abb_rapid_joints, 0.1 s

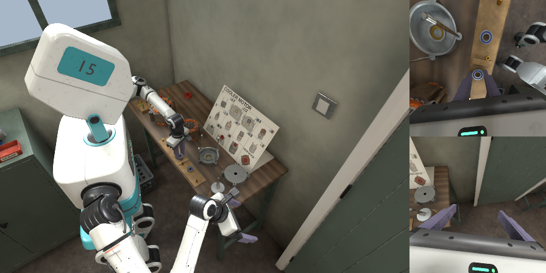R joints 34 57 -19 131 -128 95 42, 489 -297 1021, 61 3 -79, 4 -100 0, 128. L joints 58 58 -82 121 -114 83 13, 352 235 807, 0 0 -100, -78 -63 0, 33. Torso joints 383. Camera 243 -632 1891, 19 65 -73, 96 -28 0
T_ROB_R: MoveAbsJ [33.8,57.4,-19.2,130.9,-127.9,94.7,41.5], vmax, fine, tool0;
T_ROB_R: g_MoveTo 128.0;
T_ROB_L: MoveAbsJ [58.1,57.8,-82.1,121.4,-114.4,82.5,12.8], vmax, fine, tool0;
T_ROB_L: g_MoveTo 33.4;
Set_torso [383.0];

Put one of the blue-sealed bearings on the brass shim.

T_ROB_L: MoveAbsJ [58.4,57.9,-81.9,121.6,-114.0,82.8,12.8], vmax, fine, tool0;
T_ROB_L: g_MoveTo 0.0;
